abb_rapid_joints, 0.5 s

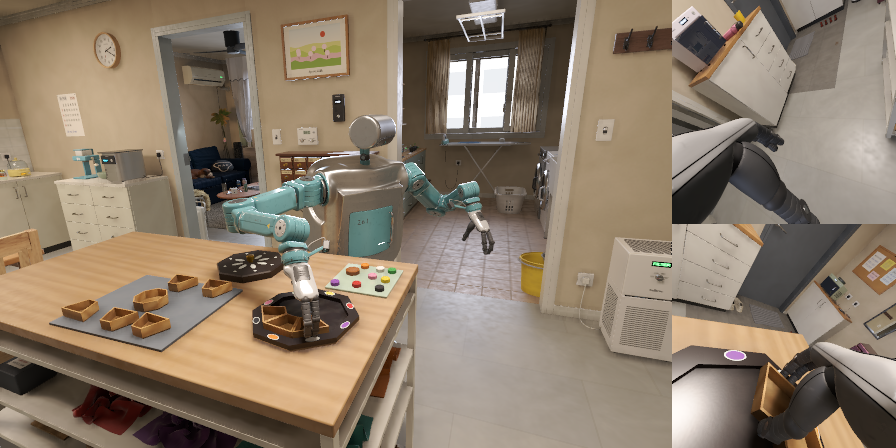R joints 94 71 -78 88 66 -62 36, 610 -479 885, -1 -1 -100, 97 -26 0, 59, tips 15 7 125, 21 81 126, 4 81 126. L joints -18 47 40 144 58 -93 20, 332 387 815, -19 0 -98, -98 0 19, 96, tips 15 12 123, 21 -106 124, 4 -106 125. Torso joints 185. Base. Camera 1301 -771 1337, -85 46 -28, 48 87 -4
T_ROB_R: MoveAbsJ [94.4,70.8,-77.6,87.7,65.6,-62.5,35.9], vmax, fine, tool0;
T_ROB_R: g_MoveTo 59.2;
T_ROB_R: Set_thumb [14.9,7.3,124.5];
T_ROB_R: Set_index [21.2,81.5,125.6];
T_ROB_R: Set_middle [3.8,81.3,125.5];
T_ROB_L: MoveAbsJ [-18.4,47.5,40.0,144.1,57.7,-92.8,20.1], vmax, fine, tool0;
T_ROB_L: g_MoveTo 96.0;
T_ROB_L: Set_thumb [15.2,12.0,123.1];
T_ROB_L: Set_index [21.2,-105.6,124.2];
T_ROB_L: Set_middle [4.1,-106.2,125.3];
Set_torso [185.2];
Set_base [0.0,0.0,0.0];

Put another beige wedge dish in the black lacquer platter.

T_ROB_R: MoveAbsJ [97.8,76.3,-74.6,94.3,66.4,-70.3,38.7], vmax, fine, tool0;
T_ROB_R: g_MoveTo 77.0;
T_ROB_R: Set_thumb [14.9,1.2,124.6];
T_ROB_R: Set_index [21.2,93.1,125.7];
T_ROB_R: Set_middle [3.8,93.0,125.7];
